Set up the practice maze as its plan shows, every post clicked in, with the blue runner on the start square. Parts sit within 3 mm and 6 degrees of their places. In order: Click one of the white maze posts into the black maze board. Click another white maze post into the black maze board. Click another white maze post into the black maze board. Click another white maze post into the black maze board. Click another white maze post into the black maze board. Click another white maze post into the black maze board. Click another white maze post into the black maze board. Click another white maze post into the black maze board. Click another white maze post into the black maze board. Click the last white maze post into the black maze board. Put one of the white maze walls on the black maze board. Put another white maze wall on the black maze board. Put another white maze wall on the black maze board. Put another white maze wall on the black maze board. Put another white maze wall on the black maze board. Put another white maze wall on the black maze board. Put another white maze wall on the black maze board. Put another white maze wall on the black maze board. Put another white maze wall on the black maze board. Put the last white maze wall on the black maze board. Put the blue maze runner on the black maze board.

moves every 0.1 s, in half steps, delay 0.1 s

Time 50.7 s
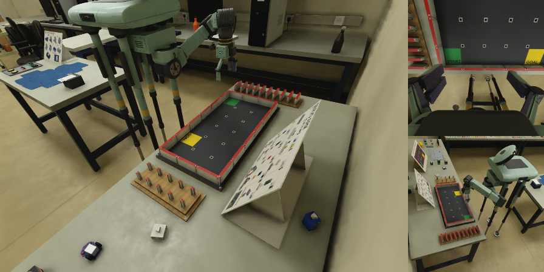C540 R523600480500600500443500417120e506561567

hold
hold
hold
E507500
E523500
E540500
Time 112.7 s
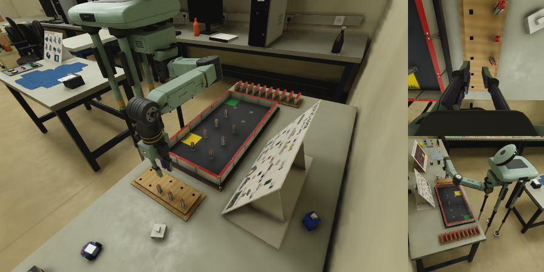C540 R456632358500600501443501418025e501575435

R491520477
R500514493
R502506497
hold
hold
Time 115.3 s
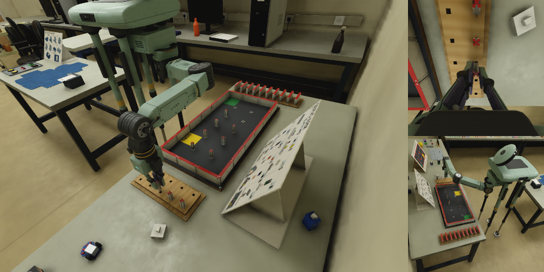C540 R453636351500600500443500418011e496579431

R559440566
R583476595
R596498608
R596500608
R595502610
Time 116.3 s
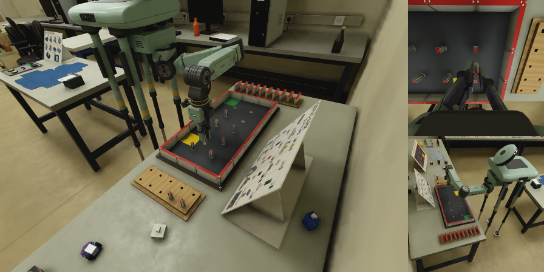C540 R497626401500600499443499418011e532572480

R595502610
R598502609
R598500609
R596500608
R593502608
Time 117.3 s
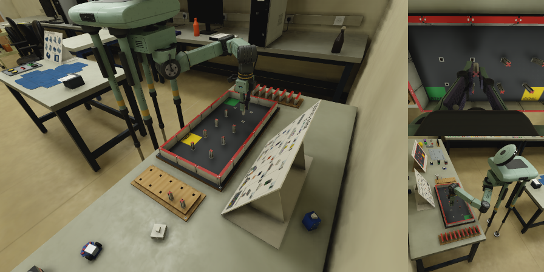C540 R543631454500600500443500418011e530582541

R502528501
R500514500
hold
hold
hold
R496514499
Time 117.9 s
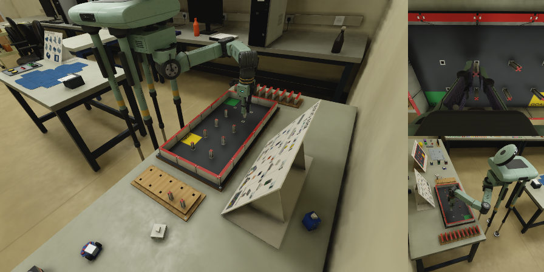C540 R544636455500600500443500418011e530585544

R492528502
R493530503
R496522502
R497518501
R500518500
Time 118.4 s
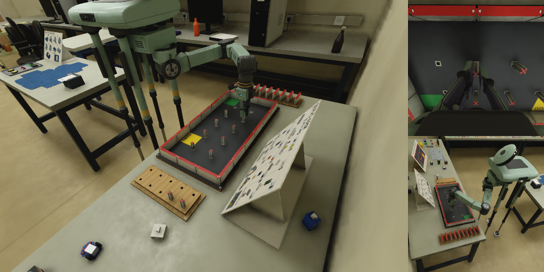C540 R543641455500600500443500418011e530587544

R500518500
R500516500
R500516500
R500518500
R500510500
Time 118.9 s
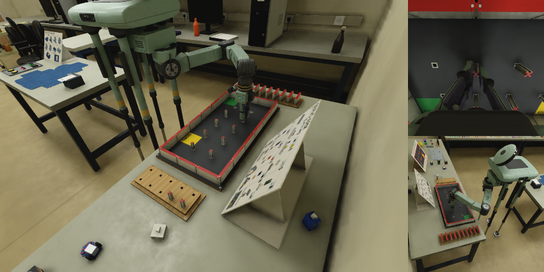C540 R543644455500600500443500418011e530589545

R500500500
R500498500
hold
hold
R500498500500500500514
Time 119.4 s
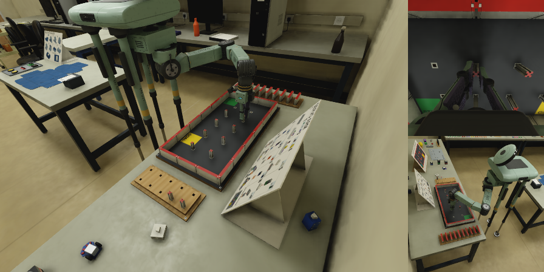C540 R543644455500600500443500418011e530589545

hold
hold
hold
hold
hold
R500490500
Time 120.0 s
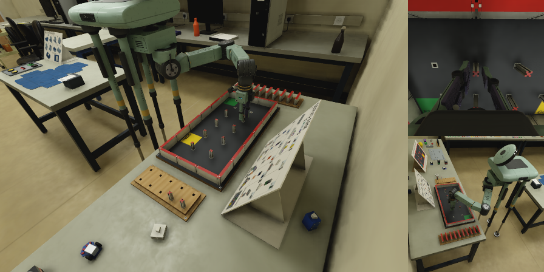C540 R543644455500600500443500418025e530589545

R501476498
R493456488
R478440468
R458446441
R438472410
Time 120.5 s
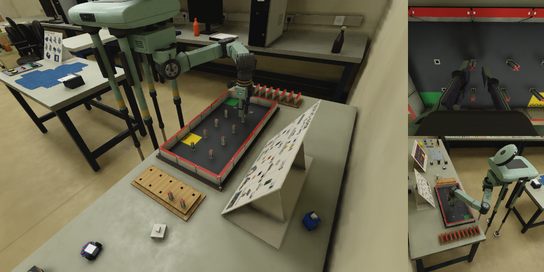C540 R541636452500600500443500418025e531584542

R425494392
R423502388
R422500387
R420500389e510498374
R420502389e500496375
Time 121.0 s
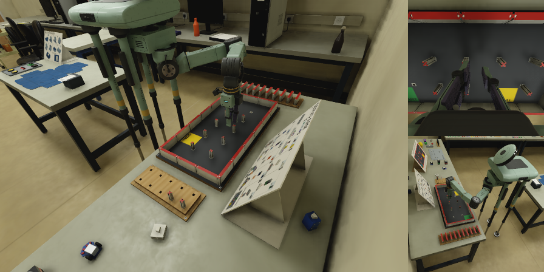C540 R522632426500600501443501418025e537579514

R420502389e489494372
R420500386e479492370
R422500387e471500375
R423500388e462500381
R423500388
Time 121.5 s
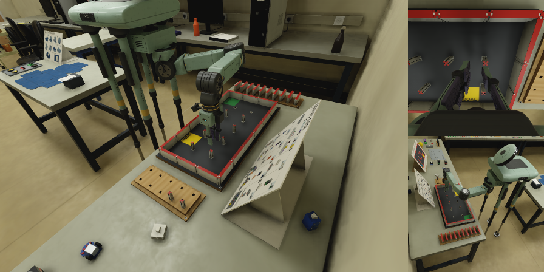C540 R501632396500600501443501418025e533578480

R422500387
R422500387
R423500388
R425500389
R425500389
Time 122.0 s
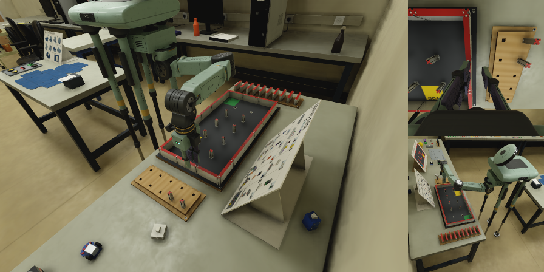C540 R480632367500600501443501418025e516577449

R432500397
R446506418
R469516450
R490520479
R500514493
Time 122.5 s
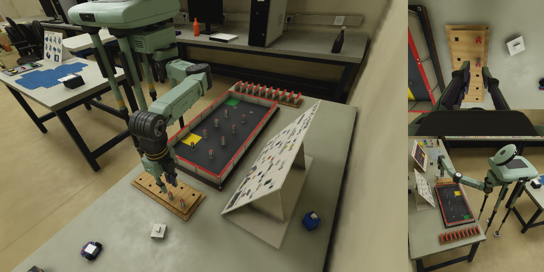C540 R464633344500600501443501418025e493580429

hold
hold
hold
hold
hold
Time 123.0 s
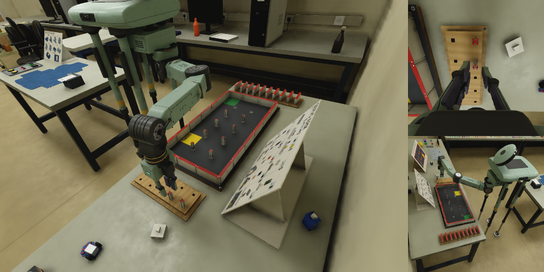C540 R464635343500600500443500418025e493580428

R502500501
hold
R502500501
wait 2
R500516500
R500530500
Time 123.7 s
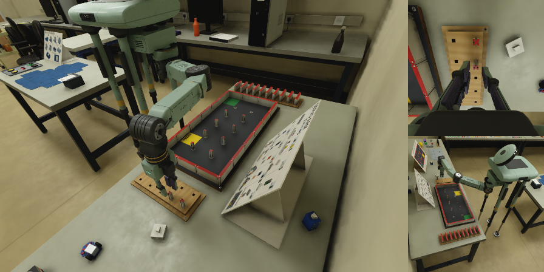C540 R464635343500600500443500418025e493580429

R502538501
R500534500500500500475
R500522500
hold
hold
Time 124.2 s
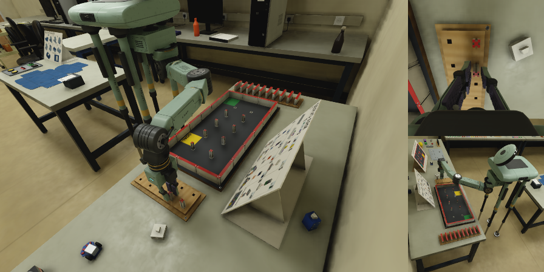C540 R464643343500600500443500418017e494584429

hold
hold
hold
hold
hold
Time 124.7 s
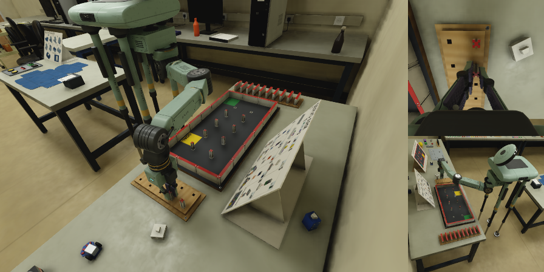C540 R464643343500600500443500418011e494584429

R500496500
R500490500
R500478500
R501462503
R508434517
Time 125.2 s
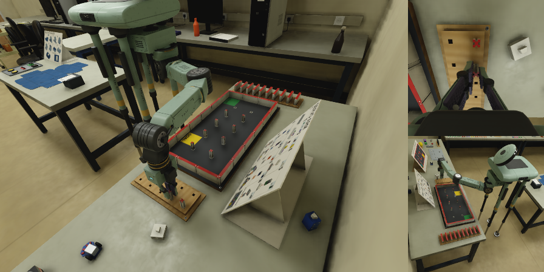C540 R464641343500600500443500418011e494583429

R519416537
R538440573
R556474607
R565498626
R564500627
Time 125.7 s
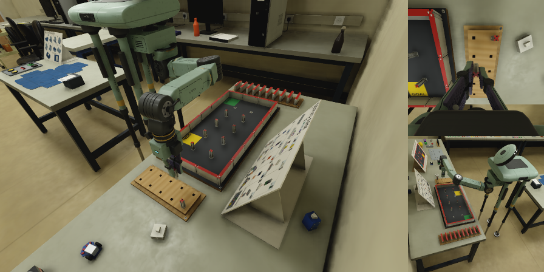C540 R472626358501600499443500418011e508575441

R562502626
R564502627
R562502626
R563502629
R564500627
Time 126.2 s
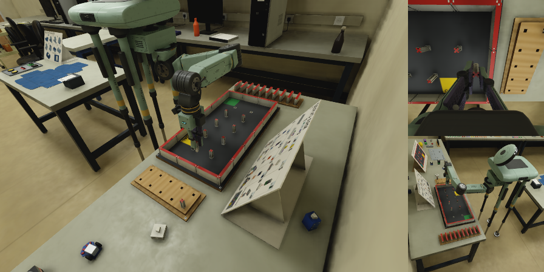C540 R488626391501600499443499418011e529574471

R566500628
R565500630
R564502627
R562502626
R564502627
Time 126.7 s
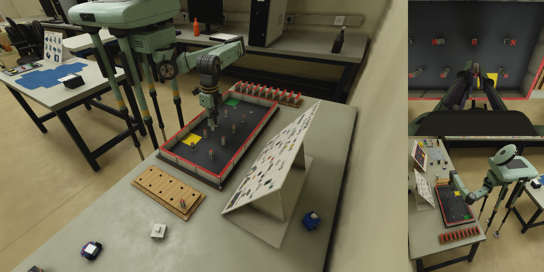C540 R505626424500600499443499418011e537576508

R562500626e468504645
R564500627e452494646
R565500630e442506640
R562502626e435512625
R563502624e422490616
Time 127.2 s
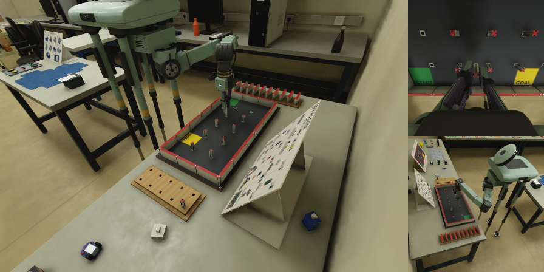C540 R522626457500600499443499418011e527579547

R563502624e418492604
R557516613
R545534591
R528544555
R511540519
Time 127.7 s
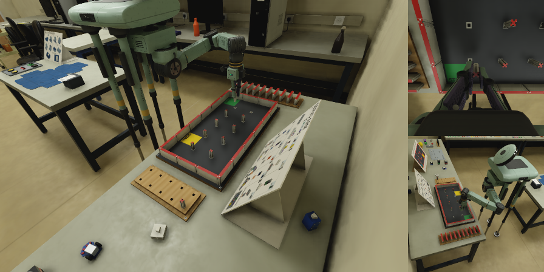C540 R536630487500600499443499418011e509582572

R502526501
R501510498
hold
hold
R496516499
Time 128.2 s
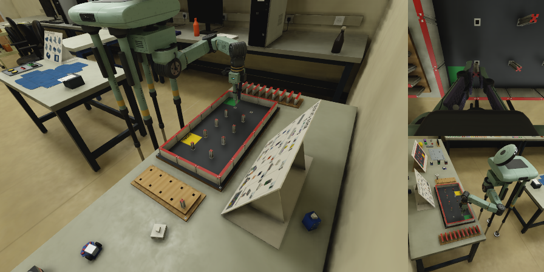C540 R538635490500600500443500418011e507586574

R492528502
R493528503
R496522502
R497520501
R500518500
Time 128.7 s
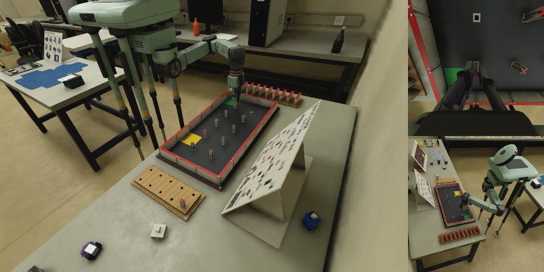C540 R537641490500600500443500418011e506588575

R500518500
R502516501
R502516501
R502518501
R500510500
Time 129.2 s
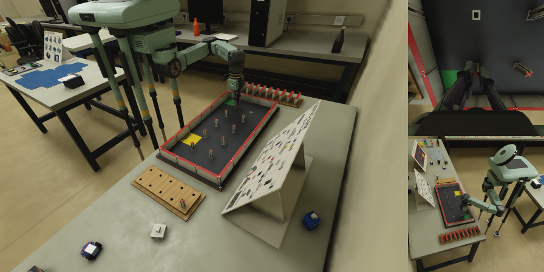C540 R537644490500600500443500418011e506590575

R500500500
R502498501
hold
hold
R500498500500500500514
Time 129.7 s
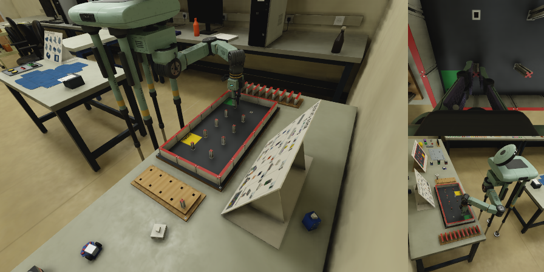C540 R537644490500600500443500418011e506590575

hold
hold
hold
hold
hold
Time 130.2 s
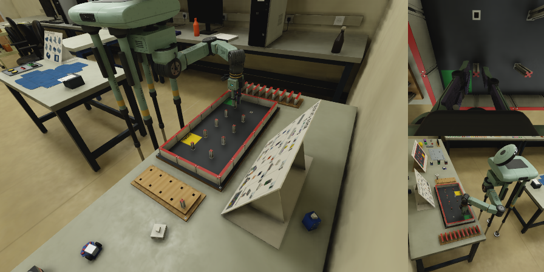C540 R537644490500600500443500418025e506590575

R500492500
R500476500
R496456488
R487440465
R474446432
R460472398
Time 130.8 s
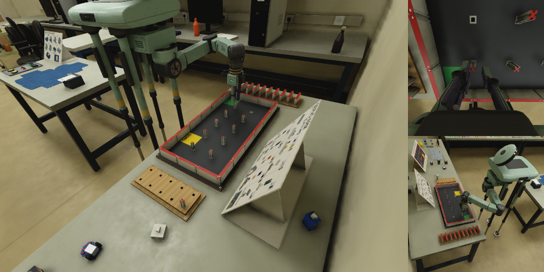C540 R535636487500600500443500418025e509585573

R453494377
R448500369
R450500373
R449500374
R449502372
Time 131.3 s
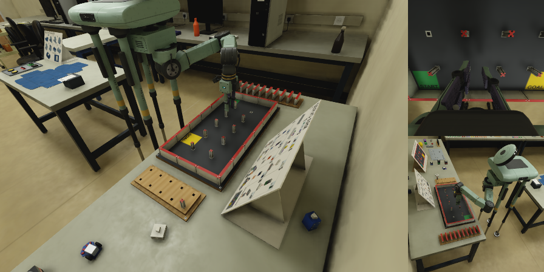C540 R524632457500600501443500418025e527578546

R448500369
R450500373
R450500370
R450502370
R450500373
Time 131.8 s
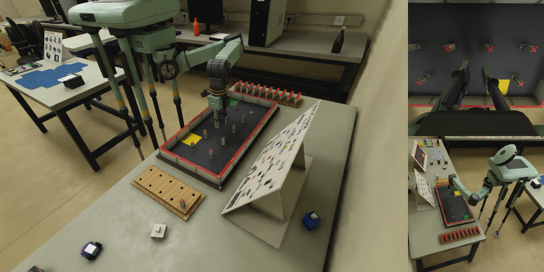C540 R510632423500600501443501418025e536573509

R450500373
R452500371
R450502370
R450500370
R453502372
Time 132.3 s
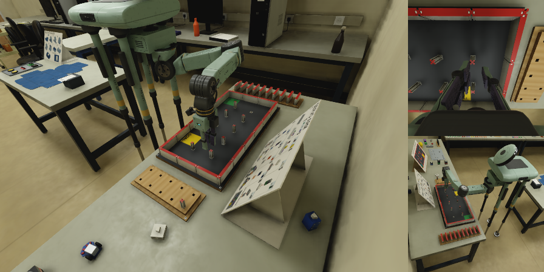C540 R496632389500600501443501418025e529573473

R452500371
R450502370
R452502374
R455502376
R458502380
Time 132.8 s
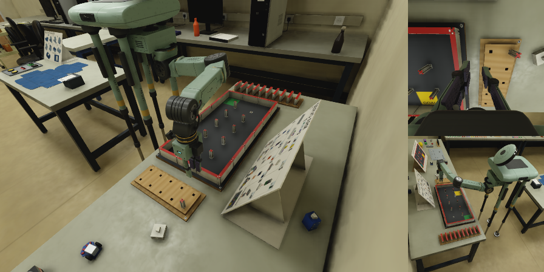C540 R483632356499600501443501418025e509576442

R469508409
R480518443
R497520476
R504512491
R504506498
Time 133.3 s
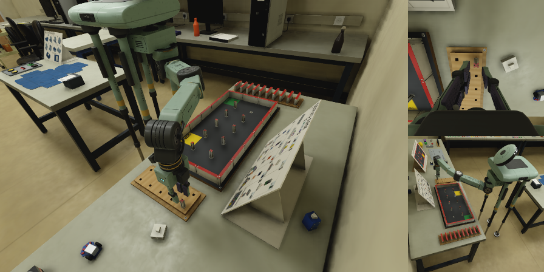C540 R475634336500600501443500418025e485580425

hold
hold
hold
hold
R500514500
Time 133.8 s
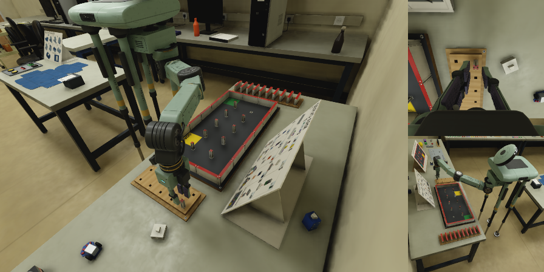C540 R475635335500600500443500418025e486581425

R500530500
R502538501
R502534501500500500475
R500522500
hold
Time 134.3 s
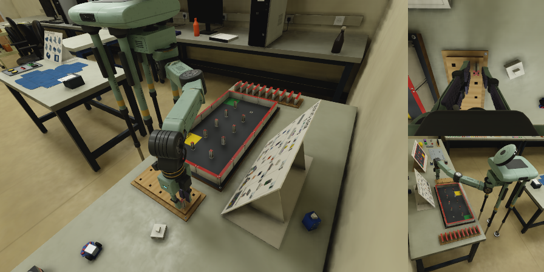C540 R476642336500600500443500418023e487584425

hold
hold
hold
hold
hold
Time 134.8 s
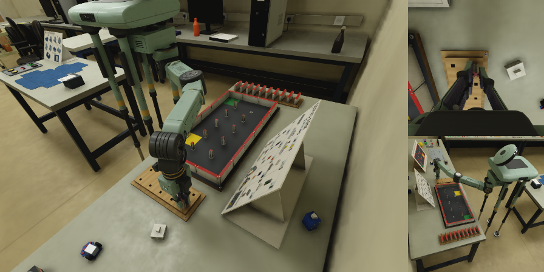C540 R475643336500600500443500418011e487584425

hold
R500496500
R500490500
R500476500
R501462503
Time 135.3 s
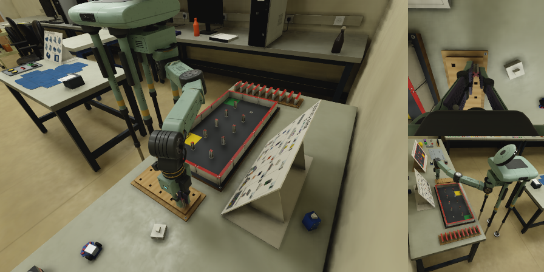C540 R475641335500600500443500418011e487584425

R509434516
R521418533
R544438571
R562476602
R574498619
